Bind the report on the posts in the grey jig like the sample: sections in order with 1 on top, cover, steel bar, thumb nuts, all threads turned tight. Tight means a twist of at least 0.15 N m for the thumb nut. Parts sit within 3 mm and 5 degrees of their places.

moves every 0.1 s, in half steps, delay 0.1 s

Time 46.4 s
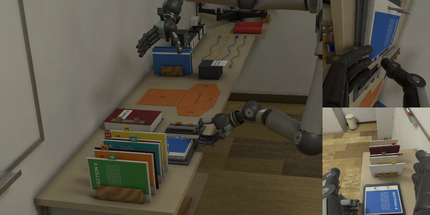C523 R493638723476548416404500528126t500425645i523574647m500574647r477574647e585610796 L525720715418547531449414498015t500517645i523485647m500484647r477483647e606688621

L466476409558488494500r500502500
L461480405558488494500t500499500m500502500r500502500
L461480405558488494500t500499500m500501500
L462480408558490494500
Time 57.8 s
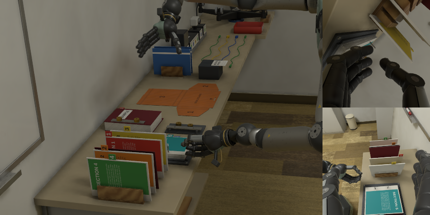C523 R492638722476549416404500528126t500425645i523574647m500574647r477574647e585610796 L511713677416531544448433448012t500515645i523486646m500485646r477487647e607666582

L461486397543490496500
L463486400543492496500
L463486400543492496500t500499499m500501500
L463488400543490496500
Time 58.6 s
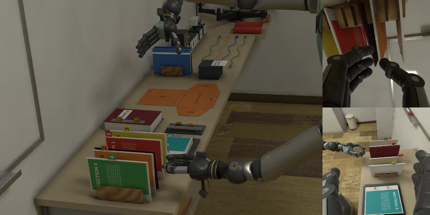C523 R492638722476549416404500528126t500425645i523574647m500574647r477574647e585611796 L493708633411507546454484413010t500514645i523487646m500487646r477487647e610655572

L468498459528494498500
L480498482517496499500
hold
hold
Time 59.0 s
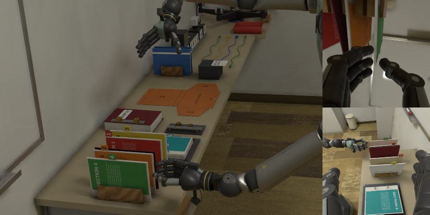C523 R492638722476549416404500528126t500425645i523574647m500574647r477574647e585610796 L486707622410499543457504410009t500514644i523487646m500487646r477487647e610660575

hold
hold
hold
L503496505
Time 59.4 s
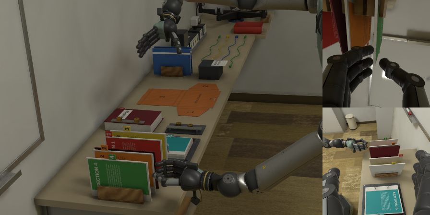C523 R492638722476549416404500528126t500425645i523574647m500574647r477574647e585611796 L486707622409499542458505410009t500514644i523487646m500487646r477487647e610660576

hold
hold
hold
L486498513502500499500
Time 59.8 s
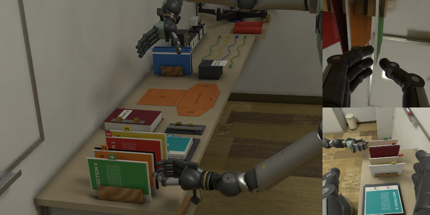C523 R492638722476549416404500528126t500425645i523574647m500574647r477574647e585611796 L486707622409499542458505410009t500514644i523487646m500487646r477487647e610660576

L469498522507500498500
L465498519
L471498512
L484496506
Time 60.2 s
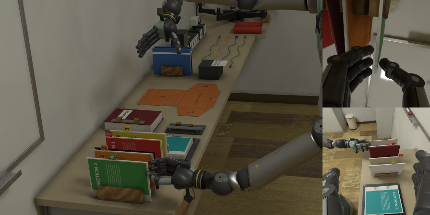C523 R492638722476549416404500528126t500425645i523574647m500574647r477574647e585610796 L480707626409499542458508410009t500514644i523487646m500487646r477487647e607663579

hold
hold
Lt500499500i500501500m500501500r500502500
Lt500496500i500504500m500504500r500505500
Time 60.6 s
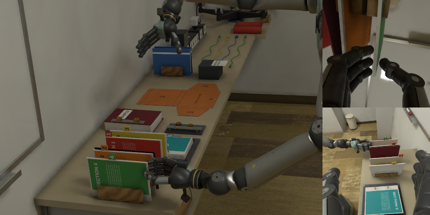C523 R492638722476549416404500528126t500425645i523574647m500574647r477574647e585611796 L478707626409499542458508410009t500514644i523487646m500487646r477487647e606663580

hold
Lt500496500i500505500m500504500r500505500
Lt500496500i500505500m500499500r500500499
Lt500496501i500499500m500499500r500499500
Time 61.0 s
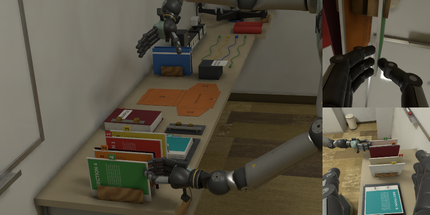C523 R492638722476549416404500528126t500425645i523574647m500574647r477574647e585611796 L478707626409499542458508410004t500511644i523490647m500490647r477490647e605663580

Lt500495498i500503499m500503499r500504499
Lt500484491i500510495m500510496r500512496
Lt500475483i500517492m500516493r500518492
Lt500473482i500518491m500517492r500518491
Li500518492m500517493r500518492
Lr500518492
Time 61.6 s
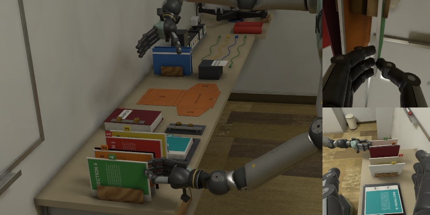C523 R492638722476549416404500528126t500425645i523574647m500574647r477574647e585611796 L478707626409499542458508410000t500508644i523491646m500491646r477492647e605663580

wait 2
L504466501
L504430501499500502500
L502398499501500504500
L504382499
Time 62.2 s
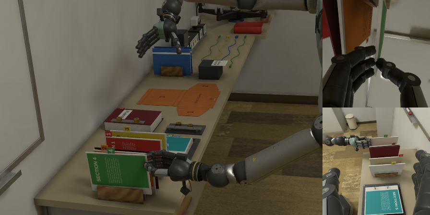C523 R492638722476549416404500528126t500425645i523574647m500574647r477574647e585611796 L479698626409499542458507410000t500508644i523492646m500492646r477492647e606659576

L504372501501500504500
L506376502502500507500
L507382506
L511390518498500506500
